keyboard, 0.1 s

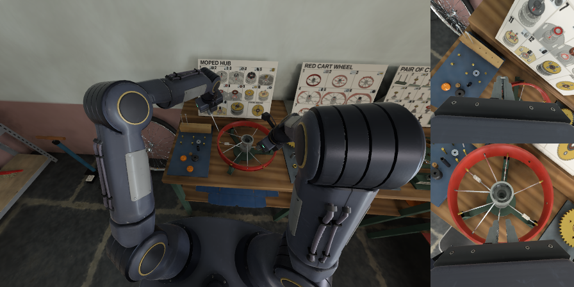R 204 544 408, -19 92 35, 79 -7 61, 15. L -26 482 573, 0 93 38, 87 -18 45, 2. Base. Head 5 52. Camera 679, 0 79 62, 100 0 0

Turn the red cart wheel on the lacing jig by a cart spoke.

R> d4 f1 w5 q4 j1 L> d9 f4 s4 k3 q2 l2 x2
